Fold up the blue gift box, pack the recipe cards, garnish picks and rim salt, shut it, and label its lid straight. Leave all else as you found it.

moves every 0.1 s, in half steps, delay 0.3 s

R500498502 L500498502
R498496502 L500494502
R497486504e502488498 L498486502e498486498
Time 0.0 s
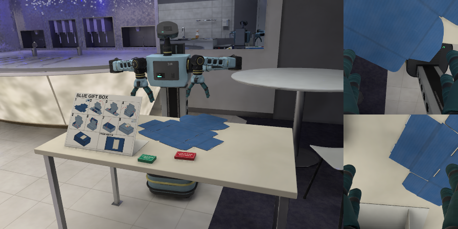C519 R453613659500600500597500475112t519434631i519566631m481566631r481434631e405569718 L541614676500600500403500525112t519566631i519434631m481434631r481566631e607571713

R497472504e500474500 L497472504e498472498
R499458504e500458500 L497458504e498458498
R499444504e502448498 L499444504e498448498
R500434502e504442499 L500432502e498442498
R500434502e504442499 L500434502e498442498
R498440502e502446498 L498440502e498444498
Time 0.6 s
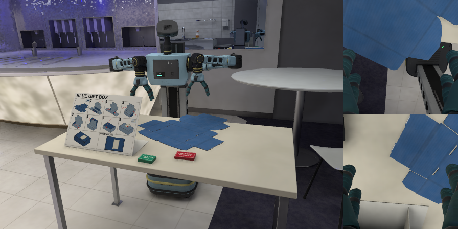C519 R453609658500600500597500475112t519434631i519566631m481566631r481434631e405565718 L541610676500600500403500525112t519566631i519434631m481434631r481566631e607568713

R497442504e502446500 L497442504e499444496
R497446504e500448500 L497446504e498446498
R499446504e502448500 L499446504e498448498
R500450502e502452498 L500450502e498450498
R500448502e502448498 L500446502e498448498
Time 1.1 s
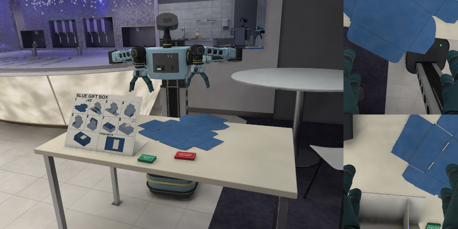C519 R453596658500600500597500475112t519434631i519566631m481566631r481434631e406553718 L541597676500600500403500525112t519566631i519434631m481434631r481566631e606556713

R500446502e502446498 L500444502e498444498
R497442504e500442500 L497442504e498442498
R497442504e500444500 L497442504e498442498
R497442504e500444500 L497442504e498442498
R499448504e500446498 L500448502e498442498
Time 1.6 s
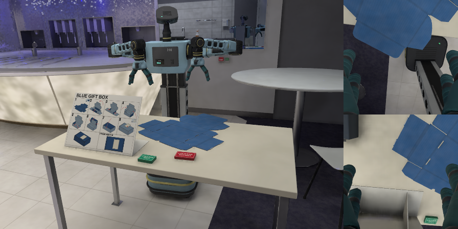C519 R453585658500600500597500475112t519434631i519566631m481566631r481434631e406542718 L541586676500600500403500525112t519566631i519434631m481434631r481566631e606545713

R500460502e500452500 L500460502e500450500
R498474502 L500474502e500466500
hold
R497494504
hold
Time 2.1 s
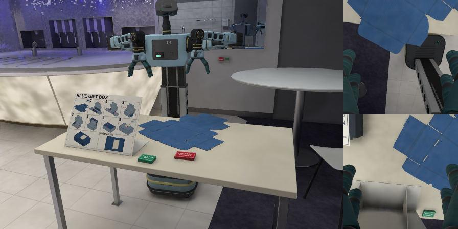C519 R453573658500600500597500475112t519434631i519566631m481566631r481434631e405529718 L541574676500600500403500525112t519566631i519434631m481434631r481566631e607531714

hold
hold
B500501500
L497498504 B501505499
B502512499
B504518498
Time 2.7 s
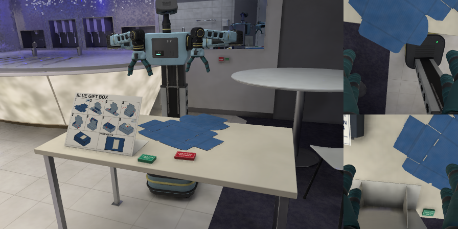C519 R453573659500600500597500475112t519434631i519566631m481566631r481434631e405528718 L541574676500600500403500525112t519566631i519434631m481434631r481566631e607531714

B505524498
B506529497
B506535496
B507540496
B508545496
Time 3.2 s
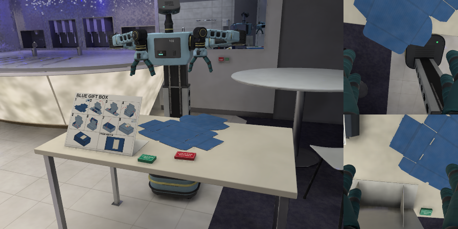C519 R458573656500600500597500475112t519434631i519566631m481566631r481434631e412528715 L546573673500600500403500525112t519566631i519434631m481434631r481566631e613531710

B510549495
B511553494
B511556494
B511559494
B512562494
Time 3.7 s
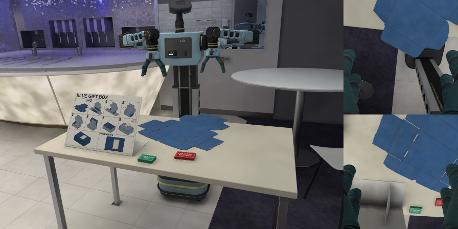C519 R477572647500600500596500473112t519434631i519566631m481566631r481434631e431528707 L565573663500600500404500527112t519566631i519434631m481434631r481566631e632531698

B512564494
B512564493
B512565493
B513565493
B513564493
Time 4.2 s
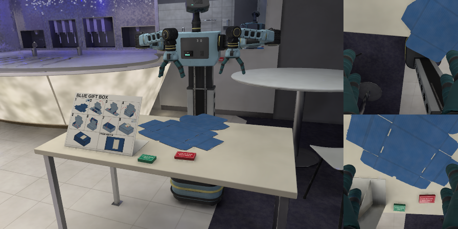C519 R506573631500600500596500471112t519434631i519566631m481566631r481434631e464528691 L595573645500600500404500529112t519566631i519434631m481434631r481566631e665531677

B512563494
B512562494
B511559494
B511556494
B510553495
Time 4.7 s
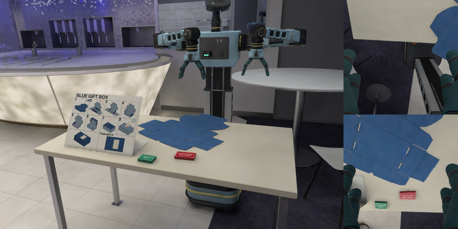C519 R534573616500600500595500468112t519434631i519566631m481566631r481434631e493528677 L623574627500600500405500532112t519566631i519434631m481434631r481566631e694530658

B510549495
B509544495
B508539496
B506535497
B505529497
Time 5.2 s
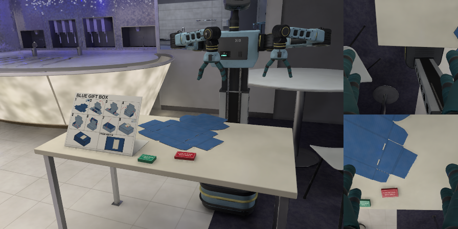C519 R555573604500600500594500466112t519434631i519566631m481566631r481434631e513528667 L644574613500600500406500533112t519566631i519434631m481434631r481566631e713530645

B504523497
B503517498
B502512499
hold
hold
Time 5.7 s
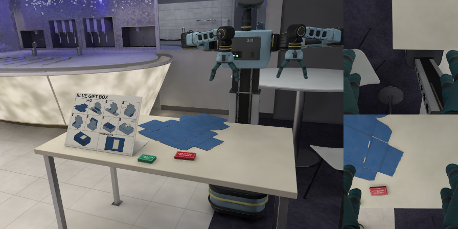C519 R569572595500600500594500465112t519434631i519566631m481566631r481434631e527528659 L658574604500600500406500535112t519566631i519434631m481434631r481566631e727530634

hold
hold
hold
hold
E494501
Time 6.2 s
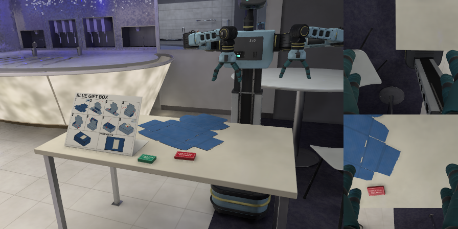C519 R571573594500600500594500465112t519434631i519566631m481566631r481434631e530528658 L660573603500600500406500535112t519566631i519434631m481434631r481566631e730530633

E473507
E444515
E419521
E413523
E431518
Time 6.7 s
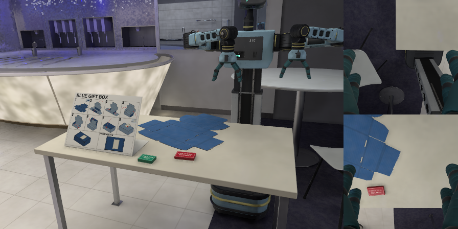C519 R571573594500600500594500465112t519434631i519566631m481566631r481434631e530528658 L661574602500600500406500535112t519566631i519434631m481434631r481566631e730531633

hold
hold
hold
hold
hold
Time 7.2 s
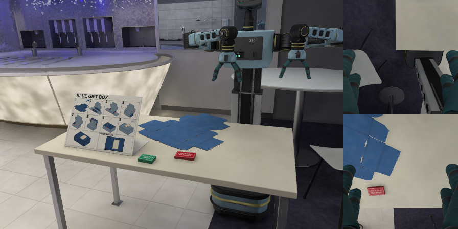C519 R571573594500600500594500465112t519434631i519566631m481566631r481434631e530528658 L660574602500600500406500535112t519566631i519434631m481434631r481566631e730531633

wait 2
Rt500498499i500502499m500502499r500498499
Rt500491496i500510496m500510496r500490496
Rt500481489i500520489m500520489r500480489
Rt500476484i500525484m500525484r500475484
Rt500480486i500521485m500521485r500479485
Rt500488491
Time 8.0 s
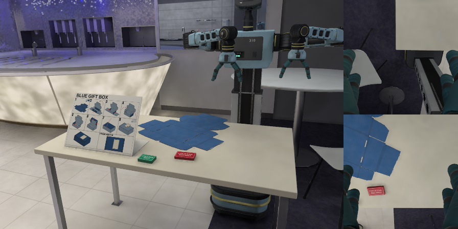C519 R571573594500600500594500465112t519429629i519570629m481570629r481430629e530528658 L660574602500600500406500535112t519566631i519434631m481434631r481566631e730531633

hold
hold
hold
R464538518500496500500
R428576531500492500500
R401606544500488500500
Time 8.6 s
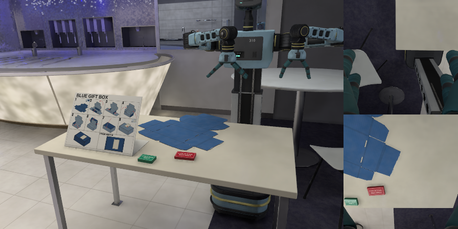C519 R571573594500600500594500465112t519405613i519594613m481594613r481406613e530528658 L660574602500600500406500535112t519566631i519434631m481434631r481566631e730531633

R394614547500488500500
R394616549500488500500e435546561
R396614546500488500500
R396614548500488500500
R396614546500488500500
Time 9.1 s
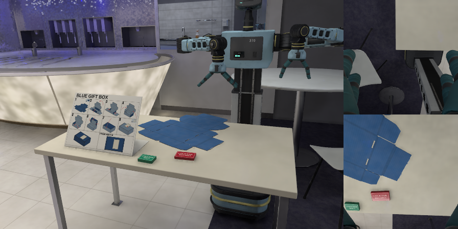C519 R557587599500600500596500470112t519405613i519594613m481594613r481406613e519536666 L660573602500600500406500535112t519566631i519434631m481434631r481566631e730530633

R396616546500488500500
R394616547500488500500
R396616546501488502500
R396614546499488503500e485532540
R396614546499488503500e491532533
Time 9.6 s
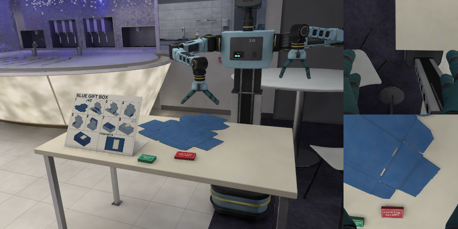C519 R535612608500600500598500479112t519405613i519594613m481594613r481406613e508545679 L660573603500600500406500535112t519566631i519434631m481434631r481566631e730531633

R399612545498488501500e497532525
R416610538498490501500
R440602527
R468588516499496503500
R488572507
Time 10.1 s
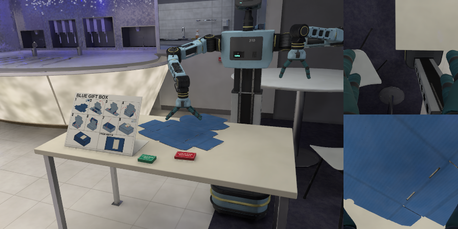C519 R511639618501600501599499489112t519405613i519594613m481594613r481406613e505555689 L660573603500600500406500535112t519566631i519434631m481434631r481566631e730530633

R499550503
R502530499
R503514501
hold
R501502502
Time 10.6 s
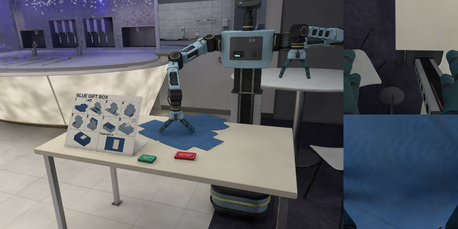C519 R505655621500600501600500492112t519405613i519594613m481594613r481406613e508561687 L660573603500600500406500535112t519566631i519434631m481434631r481566631e730530633

hold
hold
Ri500499500m500499500
R501504502r500501500
R501508502
R505510507500508500500t500501500
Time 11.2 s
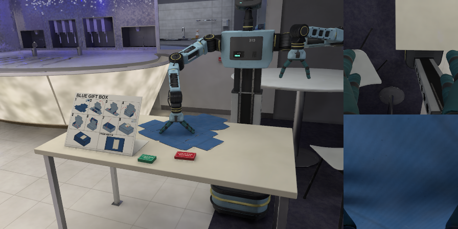C519 R505657621500600500600500492112t519405613i519595613m481595613r481405613e509562686 L660573603500600500406500535112t519566631i519434631m481434631r481566631e730530633

R513512517500522500500
R521512526500536500500i500501498m500501498r500500499
R529512532500544500500i500502497r500499498
R534514534502546499500i500503496m500503496
R538514533502546499500t501497497i500505495m500505495r500497496e492498514
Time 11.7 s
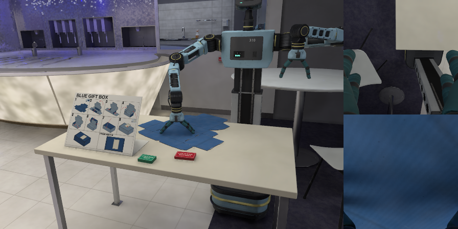C519 R506657622500600500599500488112t518407614i519592614m481593614r481407614e508562687 L661573603500600500406500535112t519566631i519434631m481434631r481566631e730530633

R542516531503548501500i500507494r500495495
R546516530503548501500t501496496i500508492m500508492
R546516525502548499500t501496496i500508493r500494494
R547514523502546499500t501496496i500506494m500508493r500494494
R551514521502546499500i500506493m500508492r500494493
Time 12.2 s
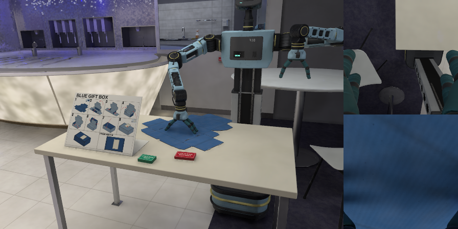C519 R513657628499600499590500456112t518408615i519592615m481591616r481409616e505560692 L660573603500600500406500535112t519566631i519434631m481434631r481566631e729530632

R553512521501546497500t501496496i500500499m500507493r500494494
R556508517500546496500i500497503r500494494
R557508515499546496500i500496504m500499501r500494494
R547508512499540498500m500496504r500496495
R533508507i500498502m500496504r500500499
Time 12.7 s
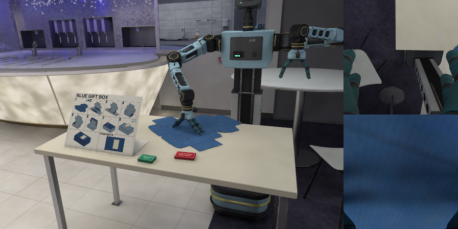C519 R522658631498600500573502432112t519406613i519598609m481599608r481407614e505561693 L660574602500600500406500535112t519566631i519434631m481434631r481566631e730530632

Rm500497503r500503503
Rr500504504
Rt501499499i500497502m500498502
R503508501t500500499i500497503
R503504501r500502502
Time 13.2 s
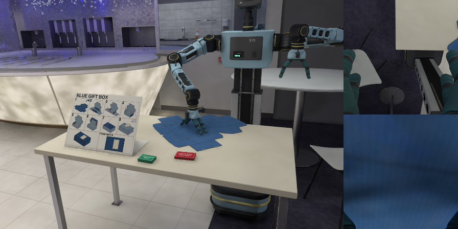C519 R530658633500600500555500417112t519404611i519596612m481596612r481404611e506562694 L660573603500600500406500535112t519566631i519434631m481434631r481566631e730530632

R503484501t500501500m500497502
R497464497500502500500i500497503
R462460484500506500500t500497497i500497503e489476504
R425466473500510500500t500496496i500500499m500502498e493478498
R391482460500512500500t500496497i500501499m500504497e500486489
R373492452500514500500e509498478
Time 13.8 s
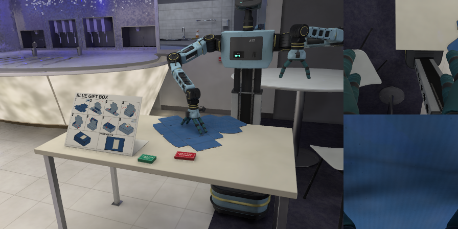C519 R530655633500600500555501416112t519409616i519594613m481592615r481406613e505562694 L660574602500600500406500535112t519566631i519434631m481434631r481566631e730530632

R362498447498514501500e516506464
R365500448498514501500i500501499r500500499
R388510457498512501500
R415524468499510503500
R451534482r500497498
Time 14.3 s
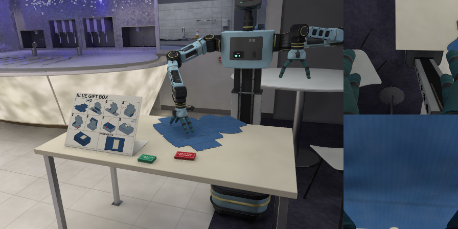C519 R509652624500600501548500412112t519406613i519594613m481594613r481406613e505559691 L660573603500600500406500535112t519566631i519434631m481434631r481566631e730531633

R478538493
R494536500
R500528504499502503500
R500522517498512501500
R501522532500522500500r500502501
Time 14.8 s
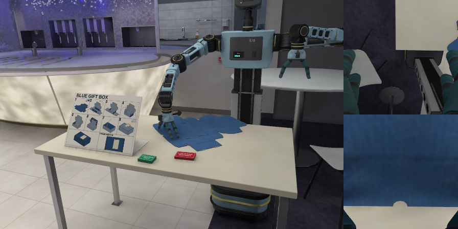C519 R492657618501600501542500409112t519405613i519594613m481595613r481405613e513565681 L660573603500600500406500535112t519566631i519434631m481434631r481566631e730531633

R502520546502532499500i500499501
R505518554502538499500t501503503r500504503
R513518557500542500500t501503503m500496503
R521518554499544498500t501503503i500496503m500495504
R528518551499544498500i500496504m500495504e478490543
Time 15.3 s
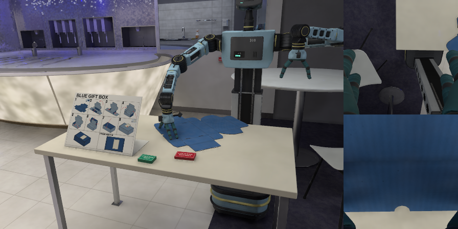C519 R492658620500600500534500406112t518404611i519596611m481597610r481404611e511565684 L661574602500600500406500535112t519566631i519434631m481434631r481566631e730530632

R533520547499544498500t501503503i500496504
R540520545499544498500t501504503i500496503m500497503
R547520540499544496500i500495504m500496503
R555520537499544496500
R559520531499544496500r500502501
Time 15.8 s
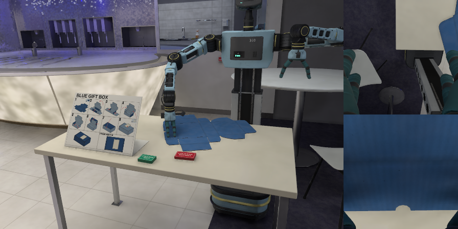C519 R496658630499600500505500400112t518404612i519596611m481595612r481405612e505562693 L661573603500600500406500535112t519566631i519434631m481434631r481566631e729530632

R564522529499544498500t502502502
R569522525499542498500i500496503r500501500
R575522523499542498500t502502501
R574522521499540498500i500497503
R556522517500528500500r500500499
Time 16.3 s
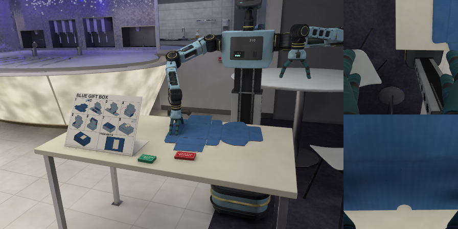C519 R506657636500600500474500403112t518407613i519594613m481594613r481407614e503560699 L661573603500600500406500535112t519566631i519434631m481434631r481566631e729530632

R530524512500516500500t501501501m500498502
Rt501500500
Rr500498498
R507522506t501500500r500497498
Ri500494505r500497497
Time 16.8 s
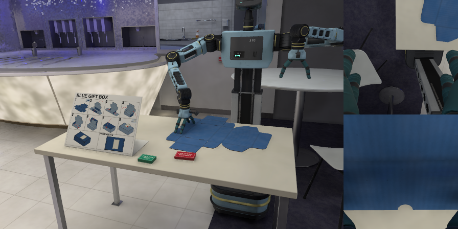C519 R518657639500600501453501412112t519408614i519596612m481595612r481408615e503561700 L661573603500600500406500535112t519566631i519434631m481434631r481566631e729530632

R523520509498510501500t501500499m500495504r500498498
R551520511498524501500t501500500i500494505e505508492
R577520511500536500500i500494505
R592520512500542500500r500501500
R599520512502544499500r500502502
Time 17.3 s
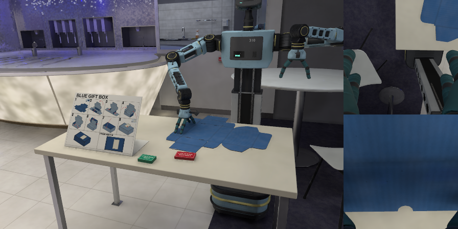C519 R519658638500600500451500413112t518406613i519595612m481595612r481404611e503561701 L660573603500600500406500535112t519566631i519434631m481434631r481566631e729530632

R602520509502544499500t502501501r500503502
R605520505502544499500r500503502
R607520505502544499500i500496503
R608520502502544499500
R607520500502544499500t502502502m500497502r500503502e539540457
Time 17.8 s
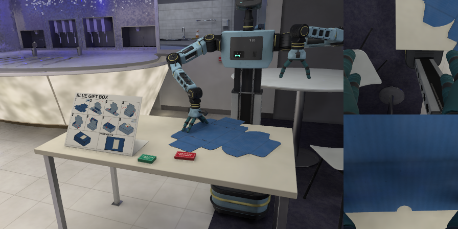C519 R536658639500600499429499430112t518405612i519594613m481594613r481404611e505564698 L660573603500600500406500535112t519566631i519434631m481434631r481566631e729530632

R606520498502544499500
R606520496502544499500
R604520497499544498500t501503502r500503502
R603520495499544498500t501503503m500498502
R599520497499544498500i500496503
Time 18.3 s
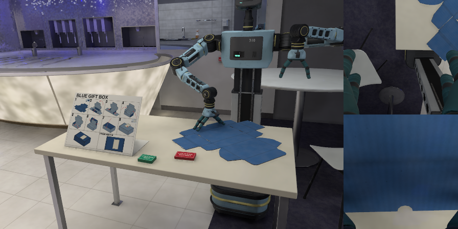C519 R557658638499600500410499456112t519404612i519594613m481594613r481405612e511571690 L660573603500600500406500535112t519566631i519434631m481434631r481566631e729530632

R597520495500546500500t501502502e564542465
R592520495500546500500i500496503e564538467
R590520494501546502500e565536469
R582520497501544502500m500496504
R577520499501544502500m500495504
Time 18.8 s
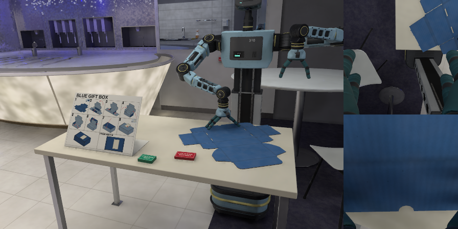C519 R577658637500600500401500486112t519405613i519595613m481595612r481406613e521579683 L660573603500600500406500535112t519566631i519434631m481434631r481566631e729530632

R566520500500542500500t500502502
R558520501501540502500
R553520504501538502500i500496504m500495504e553536505
R546520504500538500500e553540516
R536520506500532500500e545538522
